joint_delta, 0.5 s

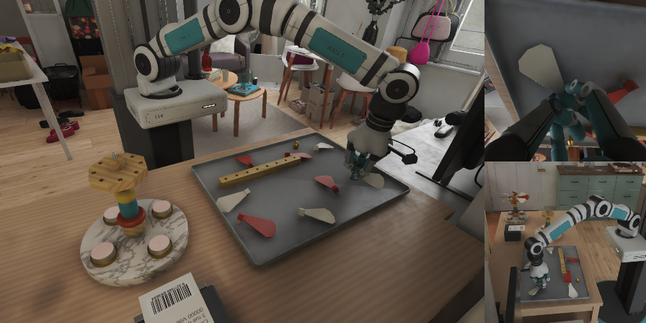R joints -26 56 55 4 75 168, 662 316 29, -13 1 -99, -79 -60 10, 25, tips 0 29 99, 13 -4 148, 5 -15 115, -4 -17 114, -12 -3 147. Torso joints 580. Base. Camera 959 -258 431, -68 47 -56, 55 83 3

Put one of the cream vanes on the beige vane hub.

R501486497500517500506t500500501i491501495m483498481r517499481l508500496
